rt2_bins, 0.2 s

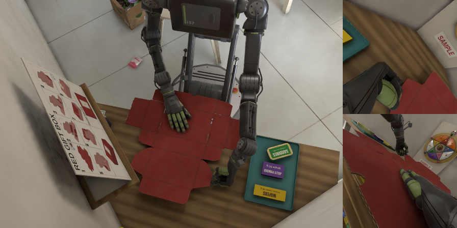R 420 -33 785, 32 26 -91, 77 49 41, 32, tips 56 104 74, 27 145 94, 4 156 98, -18 148 94, -40 125 83. L 711 176 882, 34 -86 -37, -64 -50 58, 0, tips 21 -44 80, 17 -49 125, 6 -44 75, -10 -40 66, -22 -39 60. Base. Camera 1025 225 2315, -37 -19 -91, -25 96 -9

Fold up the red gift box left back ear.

0 128 128 128 128 128 128 213 128 128 128 128 127 128 128 127 129 128 127 129 128 127 129 128 128 128 128 128 128 255 128 128 128 128 129 128 128 128 128 128 128 128 128 128 128 128 128 128
